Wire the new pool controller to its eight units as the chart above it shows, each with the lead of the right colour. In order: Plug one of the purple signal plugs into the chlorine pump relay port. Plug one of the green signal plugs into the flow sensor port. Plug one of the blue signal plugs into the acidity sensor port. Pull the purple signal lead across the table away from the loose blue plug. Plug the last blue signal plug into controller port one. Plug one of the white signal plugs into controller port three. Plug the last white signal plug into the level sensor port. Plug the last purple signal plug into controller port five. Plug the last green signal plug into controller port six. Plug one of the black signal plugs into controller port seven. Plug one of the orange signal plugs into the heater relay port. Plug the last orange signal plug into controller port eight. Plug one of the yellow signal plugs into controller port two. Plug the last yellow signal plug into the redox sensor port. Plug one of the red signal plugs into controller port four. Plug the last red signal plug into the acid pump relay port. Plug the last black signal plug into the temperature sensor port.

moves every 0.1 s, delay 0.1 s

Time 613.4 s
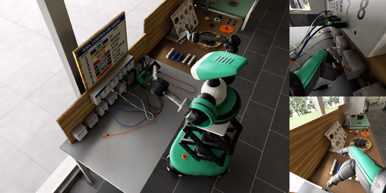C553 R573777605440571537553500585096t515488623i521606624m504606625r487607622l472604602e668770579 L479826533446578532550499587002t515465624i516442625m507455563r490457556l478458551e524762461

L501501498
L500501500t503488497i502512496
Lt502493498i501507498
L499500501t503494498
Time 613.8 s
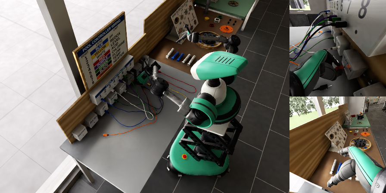C553 R573778605440571537553500585096t515488623i521606624m504606625r487607622l472604602e668770579 L479826533446578532550499587002t515465624i516442625m507455563r490457556l478458551e523762461

L498499501t502492498i501508497
Lt503490497i502510496
Lt503489497i502512496
Lt503487496i502513496
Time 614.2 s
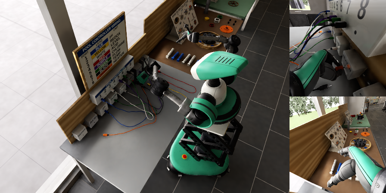C553 R573777605440571537553500585096t515488623i521606624m504606625r487607622l472604602e668770579 L479826533446578532550499587003t515466624i516442625m507455563r490457556l478458551e524762461

Lt503485495i502514495
hold
hold
L500501499
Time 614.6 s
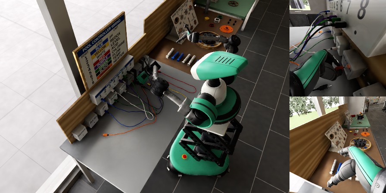C553 R573777605440571537553500585096t515488623i521606624m504606625r487607622l472604602e668770579 L479826533446578532550499587002t515465624i516442625m507455563r490457556l478458551e524762461

hold
Lt503488497i502512496
L499500501t503493498i501507498
Lt503491497i501508497
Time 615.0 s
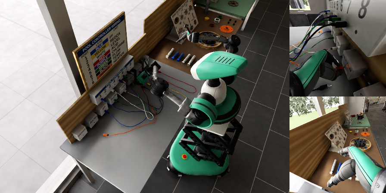C553 R573778605440571537553500585096t515488623i521606624m504606625r487607622l472604602e668770579 L479826533446578532550499587002t516466624i516442625m507455563r490457556l478458551e523762461

L498499500t503489497i502510497
L498500500t503488496i502512495
Lt503486496i502514495
hold
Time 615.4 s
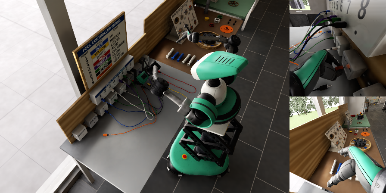C553 R573777605440571537553500585096t515488623i521606624m504606625r487607622l472604602e668770579 L479826533446578532550499587002t516466624i516442625m507455563r490457556l478458551e523762461

hold
L498500501500499501500
L498501502
L498501502500499500500
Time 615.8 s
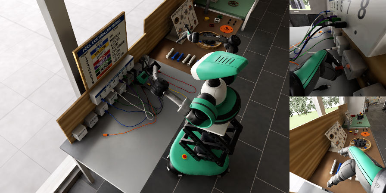C553 R574777605440571537553500585096t515488623i521606624m504606625r487607622l472604602e668770579 L479826533445578531549499587002t515465624i516442625m507455563r490457556l478458551e524762462

hold
hold
hold
L497501503500499500500t505477490i504523489m500500501l500500501
L496501505500498500500t506466483i507533481e502509505
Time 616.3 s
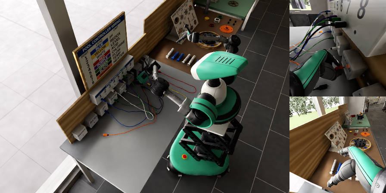C553 R574777605440571537553500585096t515488623i521606624m504606625r487607622l472604602e668770579 L479826534445578531548499588002t515465624i516442625m507455563r490457556l478458551e524762462

L496501506500497500500t507465482i507534480e502512506
L496502507500497501500i506536479m500500499e504512508
L495502508500498501500l500500499e504512508
L494501508500498500500i508535480e504511507
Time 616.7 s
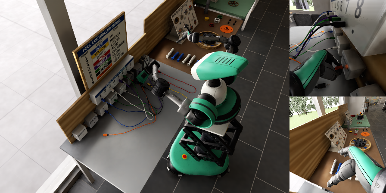C553 R574777605440571537553500585096t515488623i521606624m504606625r487607622l472604602e668771579 L479826535444578528544500590000t515463623i516441625m507455563r490457556l478458552e525766464

Lt505467482e502510504
L495503505
hold
hold
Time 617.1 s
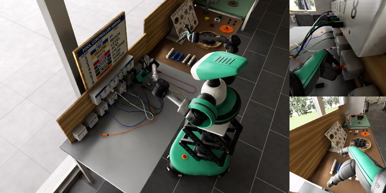C553 R574777605440571537553500585096t515488623i521606624m504606625r487607622l472604602e668770579 L477826535443578526542500591000t513461622i516440625m507455563r490457556l478458551e525769465

Lt507469484
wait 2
L499502503501502500500
L499502501501503500500e494504494
L499501499501506500500e489505487
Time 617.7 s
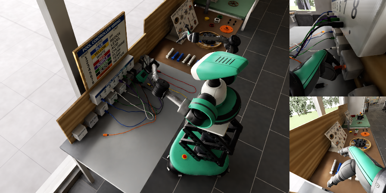C553 R574777605440571537553500585096t515488623i521606624m504606625r487607622l472604602e668770579 L477826535443578527543500590000t513462622i516440625m507455563r490457556l478458551e525769465

L499500498501508500500
L499500498501506500500
L500500499
hold
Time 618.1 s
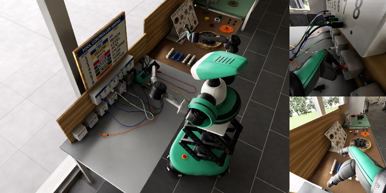C553 R573777605440571537553500585096t515488623i521606624m504606625r487607622l472604602e668770579 L477826535445577532550499587000t514463623i516441625m507455562r490457556l478458551e521769460

Lt506470485i507533482
Lt504477490i505526488m500499499r500499499
Lt503485495i503519493l500499499
Lt502489497i502513496
L499500500t501496499i501505499m500501500l501500500
Lt500499500i500499500m500501501r500501501l500501501
Lt500500499
Lt500501499i500498499
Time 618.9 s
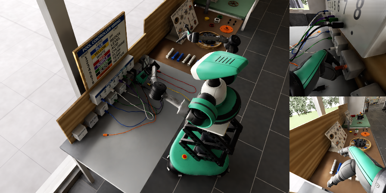C553 R573777605440571537553500585096t515488623i521606624m504606625r487607622l472604602e668770579 L477826534446577533550499586003t514465624i516440626m507455562r490457555l478458550e521769459

Lt501501499i500498499
Lt501506500i500495500m500500502r500500501l501500501
Lt501507501m500503504r500500503l500500503
Lm499500505r500501503l501501504
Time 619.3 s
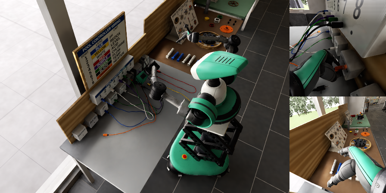C553 R573778605440571537553500585096t515488623i521606624m504606625r487607622l472604602e668770579 L477826534446577533550499586008t515469623i516435625m507456563r490457557l478458551e521769459

Lm499500506r500502507l501502506
L501498500m500500503
L504494498m500499504r500500504l500500502
L508489495i499500500m500499503r500500502l500500502
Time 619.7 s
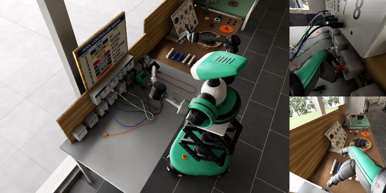C553 R573778605440571537553500585096t515488623i521606624m504606625r487607622l472604602e668770579 L477826534446577533550499586013t515473624i516433625m506457569r490459564l478460558e521769459

L516484489m500499503r500500502
L524480484m500500502
L532479479m500500502
L536479477499500499500l501501501
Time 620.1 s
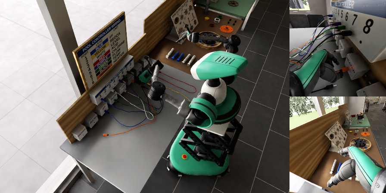C553 R573778605440571537553500585096t515488623i521606624m504606625r487607622l472604602e668770579 L485818529446577533551498586014t515473624i515433625m507456572r490459566l478460559e519764455

L532471478e500471485
Re499501500 L526462481m500500501e509457489
L520460484e515452490
L517462487e517457491
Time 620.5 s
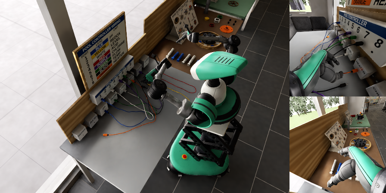C553 R573778605440571537553500585096t515488623i521606624m504606625r487607622l472604602e668771579 L498805521446577533551498586014t515473624i515433625m507456574r490459566l479461560e519752449

L514469490e515467492
L510475492e511478493
L507483495e508486496
L504489497500499500500e506490497
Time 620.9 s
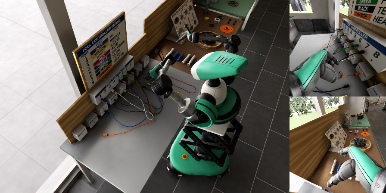C553 R573778605440571537553500585096t515488623i521606624m504606625r487607622l472604602e668770579 L504793517446578533551499586014t515473624i515433625m507456574r490459566l479461560e525737445

L502494498
hold
hold
hold
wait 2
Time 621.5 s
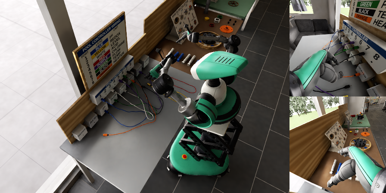C553 R573778605440571537553500585096t515488623i521606624m504606625r487607622l472604602e668770579 L504791516446577533550499586014t515473624i515433625m507456574r490459566l479461560e526735444

L496499491500499500500t500496500i501505500
L489500481500497500500e500492485
L481501468500494500500t500496500i501505500e500488476
L476501459500492500500t500497500i500505500e496492469
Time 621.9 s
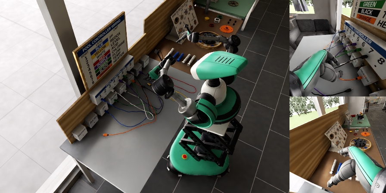C553 R573778605440571537553500585096t515488623i521606624m504606625r487607622l472604602e668770579 L501791511445577531548499588009t515470624i516437625m507456574r490459566l479461560e526733441

L473500455500492500500t500497500i500505500e491498463
L472501454500492500500t500497500i500505500e491501462
L472501453500492500500t500496500i501505500
L473501453500491500500i501505500
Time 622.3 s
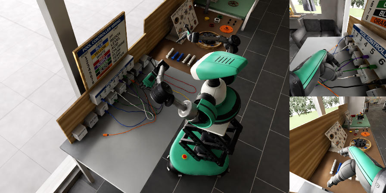C553 R573777605440571537553500585096t515488623i521606624m504606625r487607622l472604602e668770579 L489792492441577525538498593002t515467624i516443626m507456574r490459566l479461560e523732426

L473501454500491500500t500496500i501505500
L472502455500491500500t499496500i500504499
L472501455499492500500
L472501454499492500500t500496500i500502500
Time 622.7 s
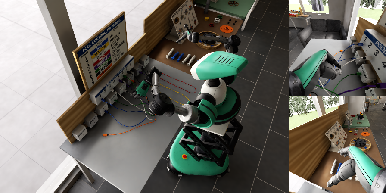C553 R573778605440571537553500585096t515488623i521606624m504606625r487607622l472604602e668770579 L477792472439577518526498597000t515462624i517448625m507456574r490459566l479461560e521735409

L473501454500491500500t500496500
L473501455500491500500t500495500e498521467
L472501455500492501500t501490497i502510497m500500499r500500499l500500499e497528466
L471502455500492501500t502486494i503515494m500500497r500500497l500500497e500526469
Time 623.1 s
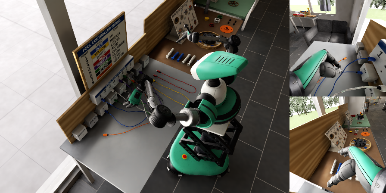C553 R573777605440571537553500585096t515488623i521606624m504606625r487607622l472604602e668770579 L465792451438577510514498599000t515460625i516448626m507456574r490459566l479461560e521741394

L471502455500492501500t501495498i501506498l501500497e502524473
L471505456500492500500m500500497r500500497e502524477
L472514460500492500500t500496499m500500497r500500497l500500497
L473526468500493501500m500500497e498520491
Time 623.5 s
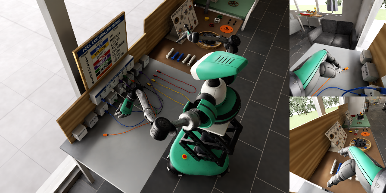C553 R573777605440571537553500585096t515488623i521606624m504606625r487607622l472604602e668770579 L454794434437577504504498600000t515459624i517449626m507456571r490460563l479461557e521752382

L478539482500495501500r499499498l500499499e493519501
L484548495i501504498l500499499
L489550503t501496498l500499500e489516511
L493547506500500501500i501504499e488515512
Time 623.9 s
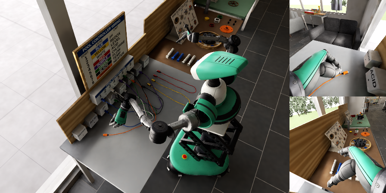C553 R573778605440571537553500585096t515488623i521606624m504606625r487607622l472604602e668770579 L443812425437577499496498600000t514460624i517449625m507456568r490459560l479460555e519760381

L496539505e492514511
L498531504e493510510
L499521502e497507504
L500514501e498507502
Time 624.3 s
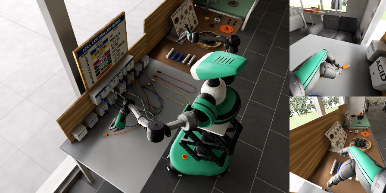C553 R573778605440571537553500585096t515488623i521606624m504606625r487607622l472604602e668770579 L441828426436577499496498600000t515460624i518449626m507456568r490459560l478460555e516765386

L500506500
hold
Li500503499
Lt500496499
L500500500
L497501498t500501499i500498500m500500501r500500501l501500501
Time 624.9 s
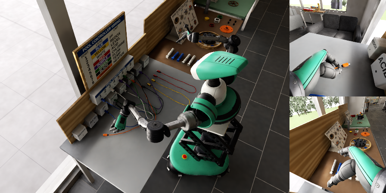C553 R573778605440571537553500585096t515488623i521606624m504606625r487607622l472604602e668770579 L441830426436577499496498600000t515460624i517449625m507456568r490459560l478460555e515767386

L493503495t501508500i499489501m500501504r500501503l500500502
L490503494499500501500t500513500i497480502m500500505r500501505l500500503
L489503494i497480501m500500505r500501505
L490503494500499501500t500507500i498485500r500500502l500500502e499508500
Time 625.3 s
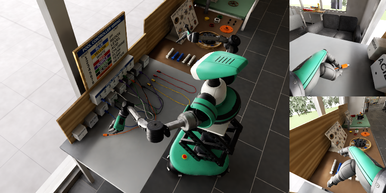C553 R573778605440571537553500585096t515488623i521606624m504606625r487607622l472604602e668770579 L439831425436576499496499600002t515467624i517444627m507457572r490460563l478460557e515768387

L490504493500499501500i499494498r500500501e500509498
L490505493i500500498
L491506495
L494509497t500499500l501501501
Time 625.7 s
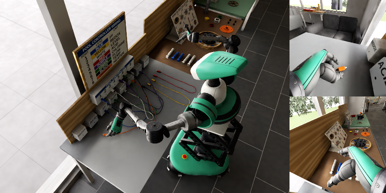C553 R573778605440571537553500585096t515488623i521606624m504606625r487607622l472604602e668770579 L434833422435576498495499600016t515474624i515431626m507456575r490460566l478460559e514770387

L497511498
L499511499
L499510500500500501500
L500506500
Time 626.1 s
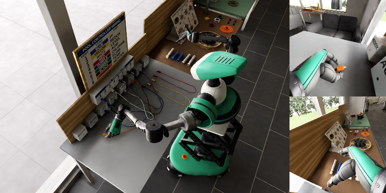C553 R573778605440571537553500585096t515488623i521606624m504606625r487607622l472604602e668770579 L432837421435576498495499600014t515473624i515432625m507456575r490460566l479461559e514772388

hold
Li500501500
Lt501495499i501506499m500500498r500500499l500500499
Lt501494499i501507499m500500497r500500497l501500497
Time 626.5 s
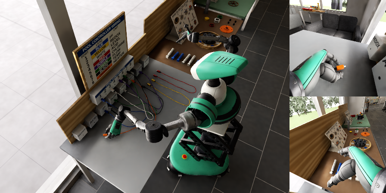C553 R573778605440571537553500585096t515488623i521606624m504606625r487607622l472604602e668770579 L432839421434575498495499600013t515473624i515433625m507456574r490460566l479461559e513772389

L501499498i501507498m500500497
L502498497t500494499i500506498m500500497r500500497l501499497
Lt499503501i499498501m500500503r500500502l500500503
Lt499503501i499496501l500500503
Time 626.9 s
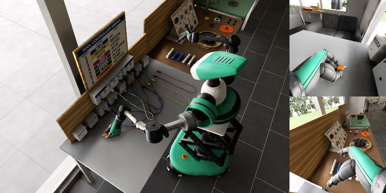C553 R573778605440571537553500585096t515488623i521606624m504606625r487607622l472604602e668770579 L433839421434575498495499600004t516467623i516440624m507456571r490460563l479460556e514772388

Lt500497499i500502499m500500501r500499501l500500502
Lt501488497i502511497m500500497r500500497l500500497
Lt501486496i502513496r500500497l501500497
Lt500502501i500496501m499500502r500500502l500500501
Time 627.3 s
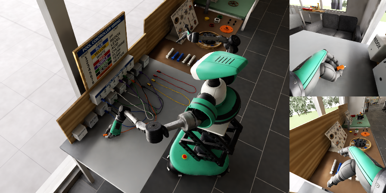C553 R573778605440571537553500585096t515488623i521606624m504606625r487607622l472604602e668770579 L433839421434575498495499600002t516465623i516441624m507456572r490460563l479461557e514772388

Lt500498500i500501500m499500501r500499502l500500502
Lt501491498i501507498m500500498r500499498l500499499
Lt501488496i501511496r500500497
Lt501488496i502512496m500500497r500500497
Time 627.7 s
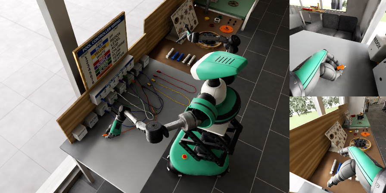C553 R573778605440571537553500585096t515488623i521606624m504606625r487607622l472604602e668770579 L433839421434575498495499600002t516465623i516440624m506456571r490459563l479460557e514772388

Lt501488496i502512496m500500497r500500497l501499498
Lm500500497l500499498
Lm500500497r500500497l500500498
Lm500500497r500499497l500500498
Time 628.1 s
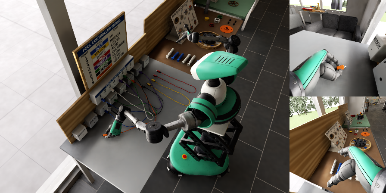C553 R573778605440571537553500585096t515488623i521606624m504606625r487607622l472604602e668770579 L433839420434575498495499600001t515465623i516441624m507456567r490459560l479459554e514772388

hold
L500498500m500500497r500499498l500499498
L500491500
L500482500
L501470499m500499499r499499499l500500499
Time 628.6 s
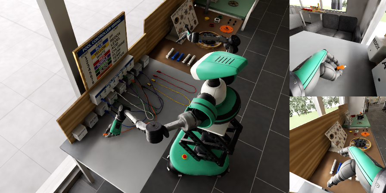C553 R573778605440571537553500585096t515488623i521606624m504606625r487607622l472604602e668770579 L433836420434575498495499600001t515465623i516441624m507456563r490458557l478458552e514772388

L503459499
L506454497
L509453495
L510453494
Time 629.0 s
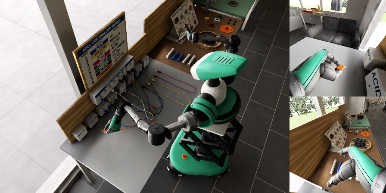C553 R573778605440571537553500585096t515488623i521606624m504606625r487607622l472604602e668770579 L435819419434575498495499600002t515465623i516441624m507455563r490458556l478458551e517768383

L510454494e509489488
L509458494e509490491
L508462495e507490493
L507471496e505496494
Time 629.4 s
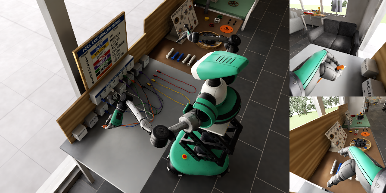C553 R573778605440571537553500585096t515488623i521606624m504606625r487607622l472604602e668770579 L439800417434575498495499600002t515465623i516441624m507455563r490458556l478458551e521764377

L505475497
L503483497
L502488498
L501494499
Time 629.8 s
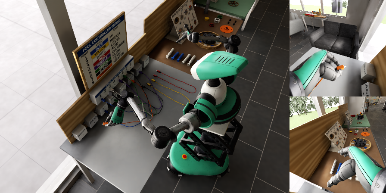C553 R573777605440571537553500585096t515488623i521606624m504606625r487607622l472604602e668770579 L441791415434575498495499600002t515465623i516441624m507455563r490458556l478458551e523762375

hold
hold
hold
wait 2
L501490500
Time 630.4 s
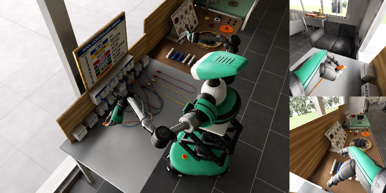C553 R573778605440571537553500585096t515488623i521606624m504606625r487607622l472604602e668770579 L441790415434575497495499600002t515465623i516441624m507455563r490458556l478458551e523762375

L501478500
L500463500
L501453501500501500500
L504449505
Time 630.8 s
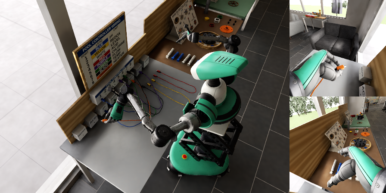C553 R573778605440571537553500585096t515488623i521606624m504606625r487607622l472604602e668770579 L441782415434575498495499600002t515465623i516441624m507455563r490458556l478458551e523760376

L509452512499503500500e501477511
L516464525499505500500e504473511
L523478535500507500500e505473511
L527491542500508500500e504478511
